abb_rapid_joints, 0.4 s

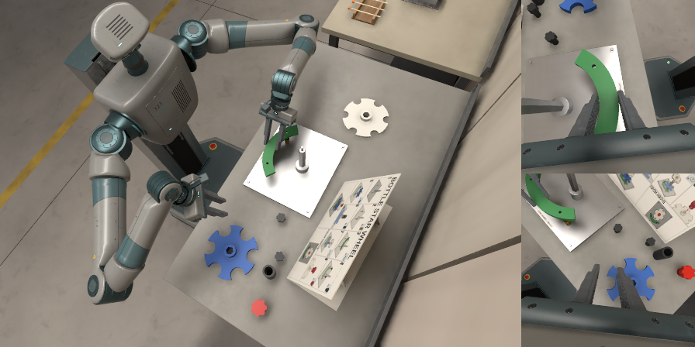R joints 72 57 -44 140 -87 100 39, 460 -233 201, 29 25 -92, 64 -77 0, 36. L joints 70 45 -66 130 -90 80 -9, 460 90 95, -1 -45 -89, -100 2 0, 40. Torso joints 637. Base. Camera 834 -398 1204, -29 30 -91, 87 49 -12
T_ROB_R: MoveAbsJ [72.4,56.9,-43.9,140.1,-87.0,100.0,38.7], vmax, fine, tool0;
T_ROB_R: g_MoveTo 36.0;
T_ROB_L: MoveAbsJ [70.1,45.3,-65.8,130.3,-90.2,79.6,-9.3], vmax, fine, tool0;
T_ROB_L: g_MoveTo 39.9;
Set_torso [637.4];
Set_base [0.0,0.0,0.0];

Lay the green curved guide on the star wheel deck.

T_ROB_L: MoveAbsJ [69.1,45.4,-66.2,130.6,-91.8,79.0,-9.5], vmax, fine, tool0;
T_ROB_L: g_MoveTo 30.1;
Set_base [0.0,0.1,0.0];
